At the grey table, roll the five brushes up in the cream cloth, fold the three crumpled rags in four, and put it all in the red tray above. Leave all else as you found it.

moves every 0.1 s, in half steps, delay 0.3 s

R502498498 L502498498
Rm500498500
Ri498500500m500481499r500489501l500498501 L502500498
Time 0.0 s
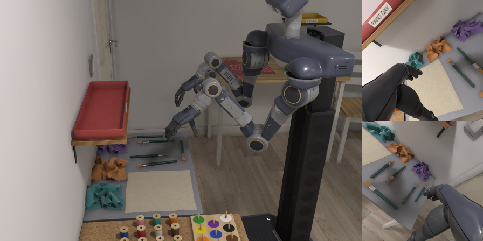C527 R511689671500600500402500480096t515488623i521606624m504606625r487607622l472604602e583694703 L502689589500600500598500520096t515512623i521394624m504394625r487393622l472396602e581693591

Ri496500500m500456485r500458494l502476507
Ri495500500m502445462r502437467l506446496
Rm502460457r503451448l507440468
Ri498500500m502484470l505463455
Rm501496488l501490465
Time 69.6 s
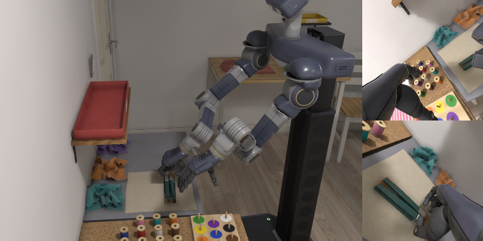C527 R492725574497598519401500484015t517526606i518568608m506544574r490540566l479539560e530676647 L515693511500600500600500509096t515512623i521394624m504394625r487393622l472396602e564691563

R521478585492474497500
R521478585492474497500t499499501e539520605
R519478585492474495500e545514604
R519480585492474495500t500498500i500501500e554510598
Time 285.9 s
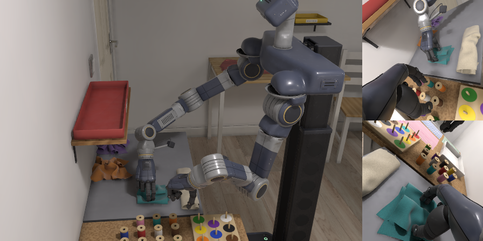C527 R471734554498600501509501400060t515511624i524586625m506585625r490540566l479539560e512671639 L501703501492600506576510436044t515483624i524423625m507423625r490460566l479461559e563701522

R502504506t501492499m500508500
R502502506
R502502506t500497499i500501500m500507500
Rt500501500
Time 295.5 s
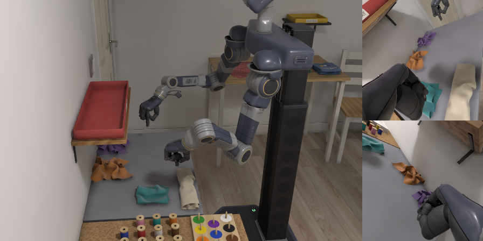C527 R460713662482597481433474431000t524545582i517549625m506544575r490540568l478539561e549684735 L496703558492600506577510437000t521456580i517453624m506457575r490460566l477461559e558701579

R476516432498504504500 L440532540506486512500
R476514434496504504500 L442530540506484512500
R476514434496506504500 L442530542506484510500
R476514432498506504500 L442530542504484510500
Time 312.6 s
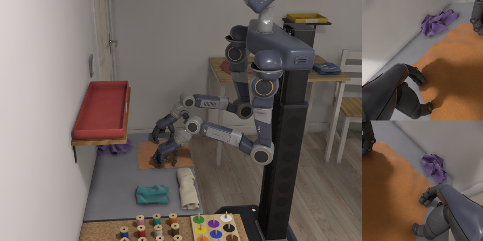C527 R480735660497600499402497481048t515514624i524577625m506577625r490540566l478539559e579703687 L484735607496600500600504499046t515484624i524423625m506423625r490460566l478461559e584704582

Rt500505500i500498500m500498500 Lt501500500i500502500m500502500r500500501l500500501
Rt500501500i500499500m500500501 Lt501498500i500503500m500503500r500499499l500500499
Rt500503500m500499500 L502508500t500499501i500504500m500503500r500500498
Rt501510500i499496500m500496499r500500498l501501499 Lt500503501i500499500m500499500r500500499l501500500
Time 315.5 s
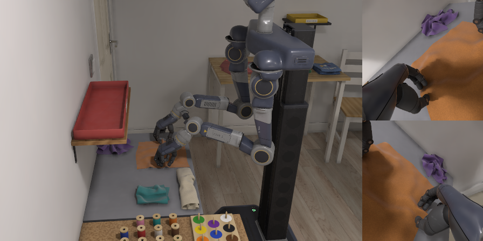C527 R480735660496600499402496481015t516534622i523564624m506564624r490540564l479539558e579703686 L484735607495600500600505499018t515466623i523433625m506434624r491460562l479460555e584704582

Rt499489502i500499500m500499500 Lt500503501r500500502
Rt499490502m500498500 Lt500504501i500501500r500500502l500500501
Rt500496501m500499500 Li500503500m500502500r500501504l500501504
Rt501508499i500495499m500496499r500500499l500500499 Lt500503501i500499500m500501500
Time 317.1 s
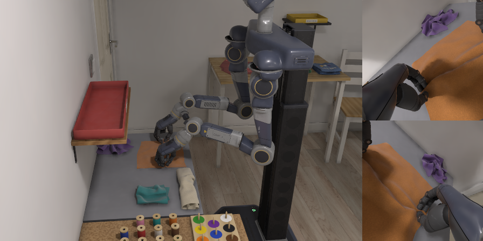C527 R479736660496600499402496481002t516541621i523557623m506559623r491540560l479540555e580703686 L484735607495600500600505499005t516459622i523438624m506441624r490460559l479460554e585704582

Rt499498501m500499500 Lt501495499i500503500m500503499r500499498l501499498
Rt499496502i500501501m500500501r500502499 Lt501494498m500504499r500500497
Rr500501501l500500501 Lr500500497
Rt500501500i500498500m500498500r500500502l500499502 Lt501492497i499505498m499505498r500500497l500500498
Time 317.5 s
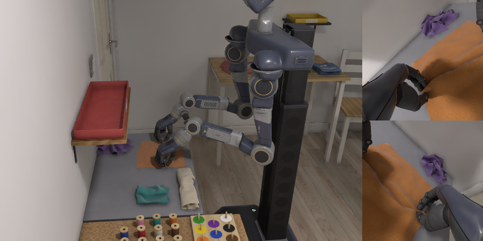C527 R479735660496600499402496481002t516541622i523556624m506558624r490541557l478541552e580703686 L484735607495600500600505499007t515460623i523437625m506440624r490460565l478461559e584704582

Rt500505499i500496499m500496499r500500501l500500501 Lt501492497l500500498
Rt501511496i499493498m499493497r500501499 Lt501488496i499506498m500506498r500500497l500500498
Rt501513494i499492497m499492496l501501499 Lt501489496l500499498
Rt501514494i499491497m499492496r500501498 Lt501489495i499506498r500499497l500499498
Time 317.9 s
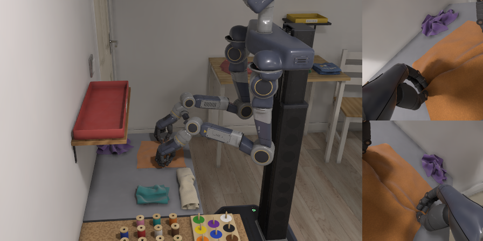C527 R479735660496600499402495481002t516540622i523557625m506558624r490542558l478541552e580703686 L484735607495600500600505499000t516457621i523440624m506443623r490460561l479460556e585704582

Rl500500499 Lt501489495i499507498m499507497l500499498
Rl500500499 Ll500499498
Lt501489495r499499499
Li499507498
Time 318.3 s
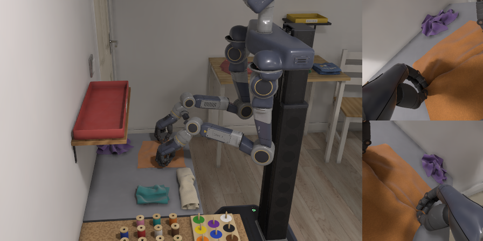C527 R479735660496600499402495481000t516542622i524555624m505555623r490543557l479542552e580703686 L484735607495600500600505499000t516455621i523440624m507444624r490459558l478459553e585704582

Lr500499499
Lr500498499
Lt501488495
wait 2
L502506498500502506500
L498504498500504512500
L498502498500504516500i499507498
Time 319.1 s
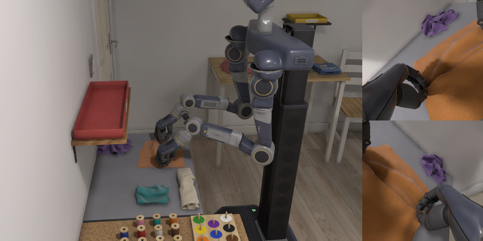C527 R479735660496600499402495481000t516542622i524555624m505554623r490543556l478542551e580703686 L484735607495600500600505499000t516455621i523441624m506445623r490457556l478458551e585704582

L496502498500504516500
L496500498500506510500t500493498i499505499m500504499r500501502l500500501
L494500500500506504500t499505501i500501500m500498501r500502505l501502505
L494500500500506502500t499512503i501498501m501494502r500504507
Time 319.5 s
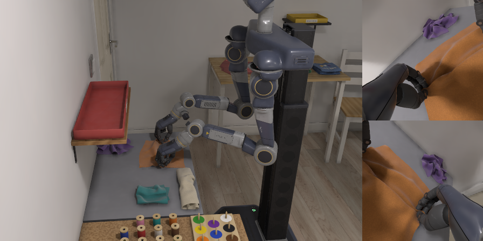C527 R479735660496600499402495481000t516542622i524555624m505554623r490543556l478542551e580703686 L483736607485599501599515496000t516455621i523441624m506445623r490457556l478458551e589703581

L494500500500506502500t499514503i501496501m501493502r500502507l501502506
L496500502500508502500t499517502i500494501m500492501
L498502502500508500500t499515502i500497500m500496500r500499503l500500502
L498502500500506500500t499518501i500495500m500495500r500500502l500500501
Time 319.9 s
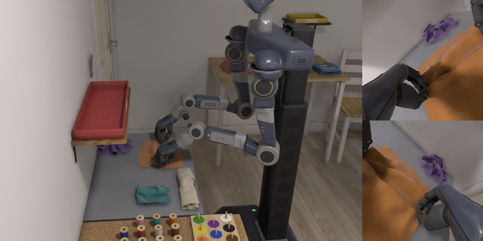C527 R479735660496600499402495481000t516542622i524555624m505554623r490543556l478542551e580703686 L481735607482598502598518492004t516459623i524440625m506441625r490460562l479460556e589703581

L498504500500506500500t499516501r500500501l500500501
L500504500t499515501
L502506500t500512501
hold
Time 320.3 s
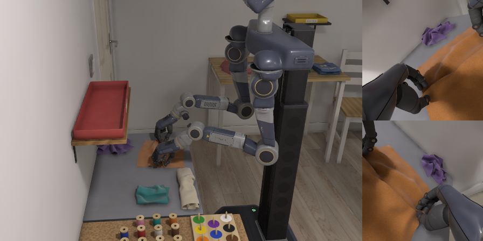C527 R479735660496600499402495481000t516542622i524555624m505554623r490543556l478542551e580703686 L479734608481598503597519486022t515472624i524434625m506434626r490460566l479461559e588703582

hold
L504508502500508496500t501505501i500501500m500502499
L502508504498516494500t501502501i500502500
L500508504498520492500t501500501i500501500
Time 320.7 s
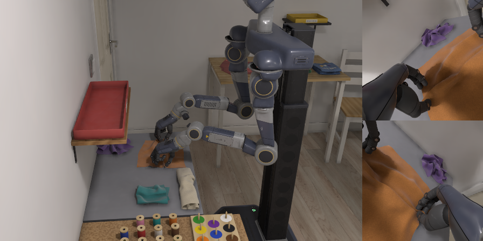C527 R479735660496600499402495481000t516542622i524555624m505554623r490543556l478542551e580703686 L479734608481598503597519485029t514477623i524433625m506433626r490460566l479461559e588703582

L500510504498518492500t501499501i500499500m500498500
L500510502498512492500i500497500m500496501
L500510500498504490500
L500510500498502488500t501499500m500498500
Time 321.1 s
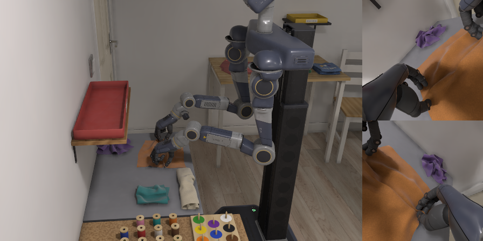C527 R479735660496600499402495481000t516542622i524555624m505554623r490543556l478542551e580703686 L479734608485599504595515474028t514477624i524434625m506434625r490460566l479461559e585704582

L500512502496502488500
L500512502496502490500
L500510502496502490500
Lt501499501
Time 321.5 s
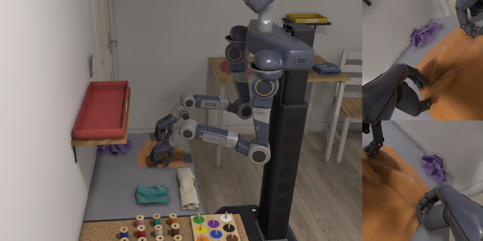C527 R479735660496600499402495481000t516542622i524555624m505554623r490543556l478542551e580703686 L479735609493600502595507471030t515476624i524431626m506431625r490460566l479461559e581704583

hold
Li500499500
Lt501498500
Lt501497500i500501500
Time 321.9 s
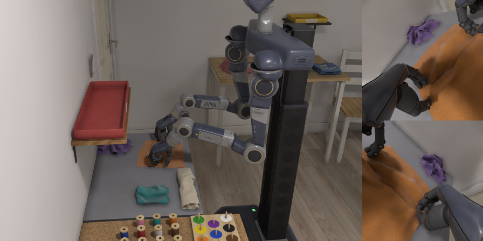C527 R479735660496600499402495481000t516542622i524555624m505554623r490543556l478542551e580703686 L479735609499600500595501470030t515476624i524431625m506431625r490460566l479461559e576704584

L504510498m500502500
L506510498t501494499i500502500
L506510498t501487497i499505499m500505499r500500498l500500498
L506510498t502480495i499509498m499508498r500500497l501500497
L506508498t502480494i499510497m499509497r500500497
L508506498i499508498m500507498r500500497l501499497
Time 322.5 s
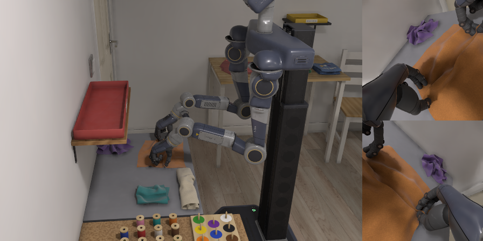C527 R479735660496600499402495481000t516542622i524555624m505554623r490543556l478542551e580703686 L479735609499600500595501470023t515471624i524433625m506433625r490460566l479461559e577704584

L508506498500500498500t501493498i499506499m500505499r500500497
L508504498r500500497l500500498
L510504498t500494498i500506499m500504499r500500497l500500498
L510506498t500493497i500507498m500505498l500500498
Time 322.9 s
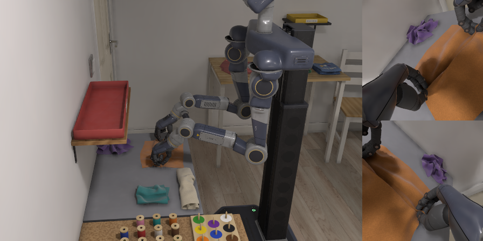C527 R479735660496600499402496481000t516542622i524554624m505554623r490543556l478542551e580703686 L480735608498600500595502470000t516455620i523440623m506441623r490460562l479460556e578704584

L508506498t500493498m500504499r500499497l500499498
L508506498m500505498l500499498
L510506498t500492497i499507498
Lt500491497i498508498m500506498r499499499l500499499
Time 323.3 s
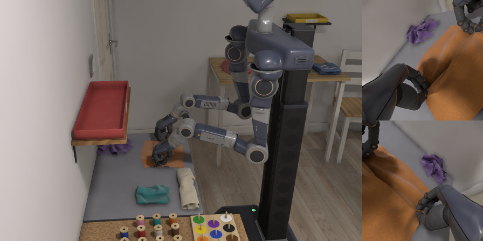C527 R479735660496600499402495481000t516542622i524554624m505554623r490543556l478542551e580703686 L481735608499600501595501470000t517455620i523442624m506443623r490460559l479460553e579704584

L508506498
L508506498t500491496i498509497r500499499
L510506496t500490496i499510497m499507498r500498499
hold
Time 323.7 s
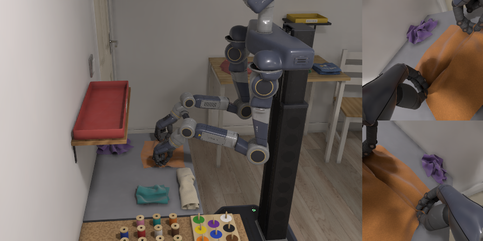C527 R479735660496600499402495481000t516542622i524554624m505554623r490543556l478542551e580703686 L481735608499600501595502470000t517454621i523441625m506443623r490459557l478459551e580704584

L508506498m499507497
Lt500489495i498510497m500507497
hold
Lt500488495
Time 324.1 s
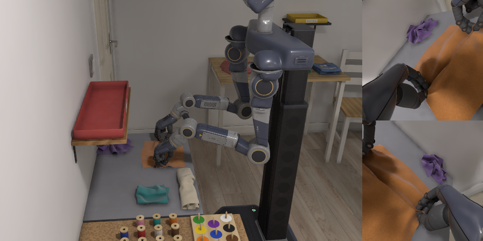C527 R479735660496600499402495481000t516542622i524554624m505554623r490543556l478542551e580703686 L482735607499600501595501470000t517454621i524442625m506444624r490457556l478458551e580704583

Li498510496m500507497
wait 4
R502498500 L504500498500496500500
R502490500 L504492498500490500500
R500482500m500494498 L502484500500488500500
R498476500t501514495 L500478500500490502500
